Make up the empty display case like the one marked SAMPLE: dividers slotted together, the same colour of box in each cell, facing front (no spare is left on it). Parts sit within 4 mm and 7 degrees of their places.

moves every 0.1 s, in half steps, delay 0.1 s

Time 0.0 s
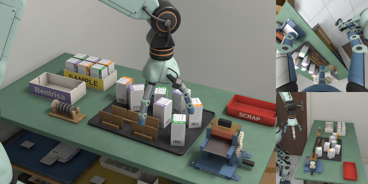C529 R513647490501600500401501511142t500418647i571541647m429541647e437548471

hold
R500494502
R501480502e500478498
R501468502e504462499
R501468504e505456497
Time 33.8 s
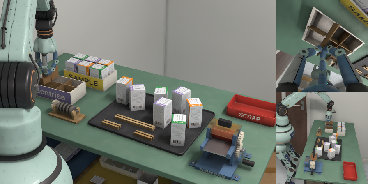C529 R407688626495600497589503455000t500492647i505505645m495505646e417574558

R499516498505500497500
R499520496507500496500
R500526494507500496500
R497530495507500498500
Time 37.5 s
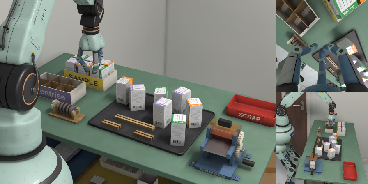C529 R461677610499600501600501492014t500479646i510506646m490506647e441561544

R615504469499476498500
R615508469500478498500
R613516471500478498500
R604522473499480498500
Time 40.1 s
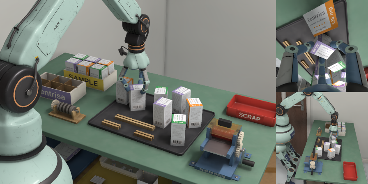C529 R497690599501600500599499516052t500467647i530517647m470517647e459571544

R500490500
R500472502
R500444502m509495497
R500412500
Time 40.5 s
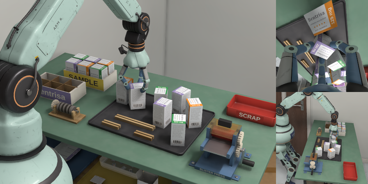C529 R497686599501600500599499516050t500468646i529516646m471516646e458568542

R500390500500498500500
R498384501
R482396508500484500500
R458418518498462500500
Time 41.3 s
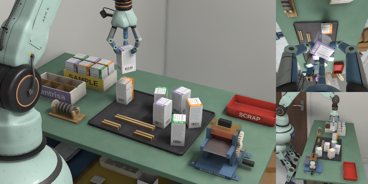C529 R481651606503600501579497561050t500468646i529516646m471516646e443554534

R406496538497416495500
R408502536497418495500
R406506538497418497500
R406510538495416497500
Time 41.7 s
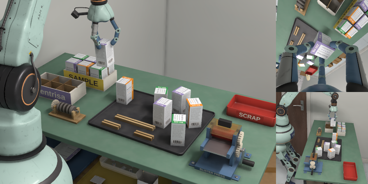C529 R461651614507600502528496596050t500468646i529516646m471516646e435554537

R408514536495416495500
R408518536495416495500
R404522537495416495500
R406526536495418495500
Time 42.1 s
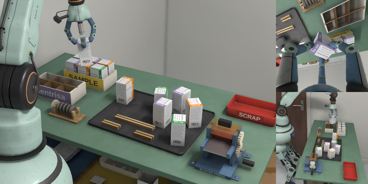C529 R441654623510599503465501594050t500468646i529516646m471516646e427557543

R408530536493420494500
R413534536493422494500
R427536529495434497500
R452534519497456497500
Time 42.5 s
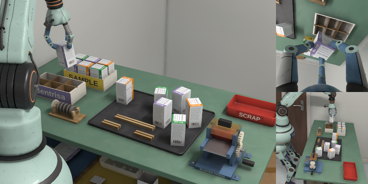C529 R421661631512599504419508558050t500468646i529516646m471516646e418564550

R477524509498478500500
R491510504
hold
hold
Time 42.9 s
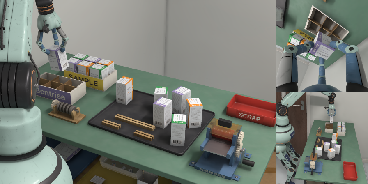C529 R417665633512599504411509545050t500468646i529516646m471516646e416566552

hold
R503512497
R505526495
R503538497
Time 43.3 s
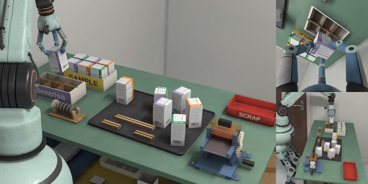C529 R417668632512599504411509545050t500468646i529516646m471516646e417567553

R500542500
R500536500
R500526500
R500516500
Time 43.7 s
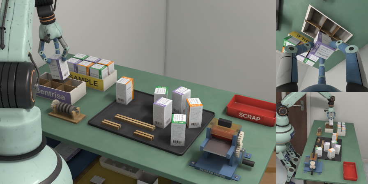C529 R417675632512599504411509545050t500468646i529516646m471516646e417570555

R500512500
R498506500
R496502499
R496500499
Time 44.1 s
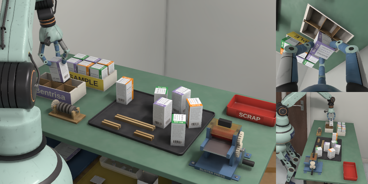C529 R417677632512599504411509545050t500468646i529516646m471516646e416571556

R496500499
R498504500
R500510500
R508516502499500506500
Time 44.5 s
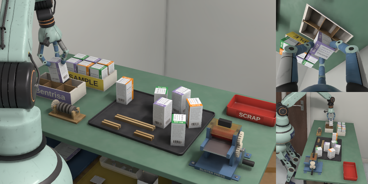C529 R416678632512599504411509545050t500468646i529516646m471516646e416571556

R514518503497500512500
R516522504497500514500
R514528503498500514500
R510530501499500512500
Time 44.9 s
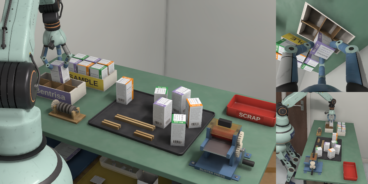C529 R419683633503600502411502545050t500468646i529516646m471516646e420574558

R506524500498500508500
R504526501
R500528500
R500518500
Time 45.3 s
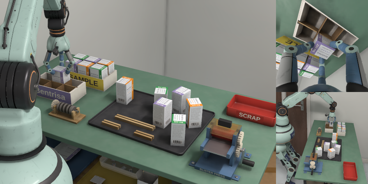C529 R420689633500600501411499545050t500468646i529516646m471516646e422578561

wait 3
Rt500503499i495498499m505498499
Rt500501500i499500500m501500500
Rt500498500i502501500m498501500
Rt500496500i504502500m496502500
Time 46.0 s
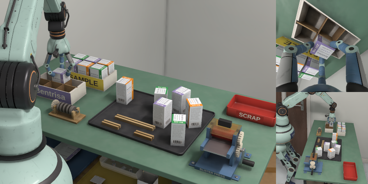C529 R420690633500600502411499545052t500467646i530517646m470517647e422578561

Rt500493500i505503500m495503500
Ri505503500m495503500
Ri503502500m497502500
hold
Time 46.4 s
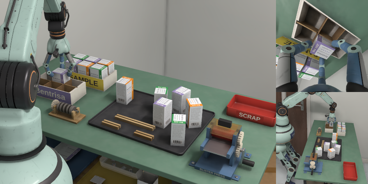C529 R420690633500600502411499545064t500460646i535520646m465520646e422578561

R500492500
R500478500
R507470498
R518470494
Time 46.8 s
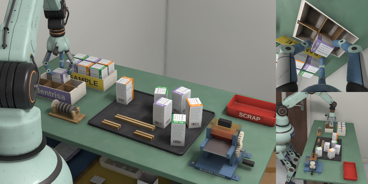C529 R420686633500600502411499545065t500460646i535520646m465520646e422576559

R543476484500502500500
R575484472500506500500
R596486465500506500500
R607488459498506500500
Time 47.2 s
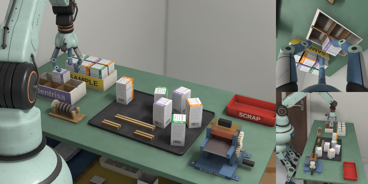C529 R435682627500600502412499548065t500460646i535520646m465520646e429570555

R610490458498506500500
R612492458498508500500
R610492458498508500500
R610492458500506498500
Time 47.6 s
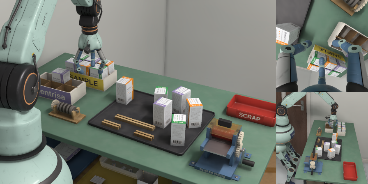C529 R458680618499600501415499552065t500460646i535520646m465520646e440567549

R612494458500506498500
R612496458499506498500
R612496458498508500500
R612498458498508500500
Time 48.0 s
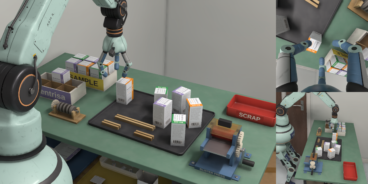C529 R482679608500600501417499556065t500460646i535520646m465520646e451566545

R612500456499506498500
R612502456499506498500
R609506460500506498500
R604510463500506498500
